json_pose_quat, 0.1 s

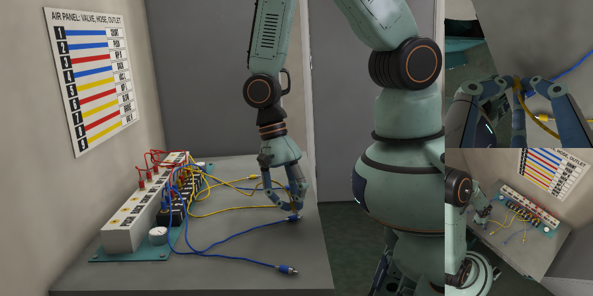R 267 187 911, -19 19 -96, 66 -70 -27, 8, tips 0 -17 146, 9 5 145, -7 4 145. Base. Camera 253 1000 1271, 18 -95 -26, -98 -16 -11
{"arm": {"position": [0.267, 0.187, 0.911], "rotation": [0.126, -0.920, -0.367, 0.053], "gripper": 0.008, "thumb": [0.000, -0.017, 0.146], "index": [0.009, 0.005, 0.145], "middle": [-0.007, 0.004, 0.145]}, "base": [0.000, 0.000, 0.000]}

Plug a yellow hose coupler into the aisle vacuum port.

{"arm": {"position": [0.267, 0.187, 0.913], "gripper": 0.000, "thumb": [0.000, -0.003, 0.139], "index": [-0.008, -0.005, 0.133], "middle": [0.010, -0.006, 0.133]}}
